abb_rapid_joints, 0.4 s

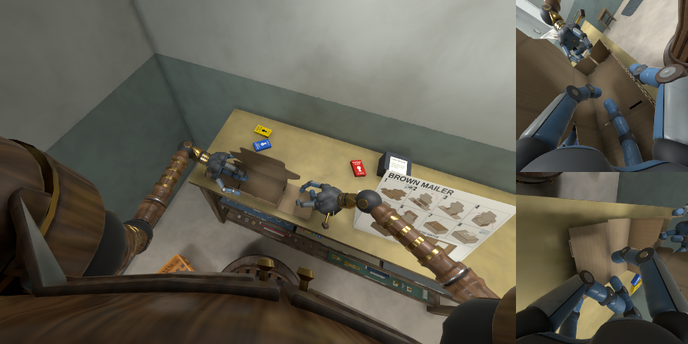R joints 87 49 -127 112 65 -44 -5, 489 -115 38, 19 65 -74, 75 39 53, 0, tips 0 35 121, 37 0 179, -2 38 180, -37 -1 179. L joints 82 24 -86 80 94 -94 -20, 519 175 72, -12 -94 -33, -97 18 -16, 128, tips 0 77 180, 15 0 179, -6 -71 178, -19 0 179. Torso joints 510. Base. Camera 99 14 917, 48 11 -87, 22 -98 0
T_ROB_R: MoveAbsJ [86.9,49.1,-127.4,112.0,65.3,-44.4,-5.3], vmax, fine, tool0;
T_ROB_R: g_MoveTo 0.0;
T_ROB_R: Set_thumb [0.0,34.6,121.4];
T_ROB_R: Set_index [37.2,0.2,178.9];
T_ROB_R: Set_middle [-2.3,38.4,180.4];
T_ROB_R: Set_ring [-37.5,-0.5,179.2];
T_ROB_L: MoveAbsJ [82.4,24.3,-86.1,79.8,94.2,-94.2,-19.5], vmax, fine, tool0;
T_ROB_L: g_MoveTo 127.9;
T_ROB_L: Set_thumb [0.0,76.6,179.8];
T_ROB_L: Set_index [14.7,0.0,179.0];
T_ROB_L: Set_middle [-5.6,-70.8,178.3];
T_ROB_L: Set_ring [-19.1,-0.3,178.5];
Set_torso [509.7];
Set_base [0.0,0.0,0.0];

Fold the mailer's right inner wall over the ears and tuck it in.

T_ROB_R: MoveAbsJ [88.0,50.1,-126.4,116.4,69.3,-43.9,-6.0], vmax, fine, tool0;
T_ROB_R: Set_thumb [0.0,34.0,121.6];
T_ROB_R: Set_index [36.7,0.2,178.3];
T_ROB_R: Set_middle [-0.6,37.7,178.9];
T_ROB_R: Set_ring [-37.5,0.4,179.2];
T_ROB_L: MoveAbsJ [70.0,28.8,-82.0,69.2,99.5,-93.6,-11.7], vmax, fine, tool0;
T_ROB_L: g_MoveTo 115.4;
T_ROB_L: Set_thumb [0.0,69.7,179.7];
T_ROB_L: Set_index [14.5,0.0,178.5];
T_ROB_L: Set_middle [-4.4,-59.0,177.2];
T_ROB_L: Set_ring [-19.2,-0.4,178.5];
Set_base [0.0,0.1,0.0];
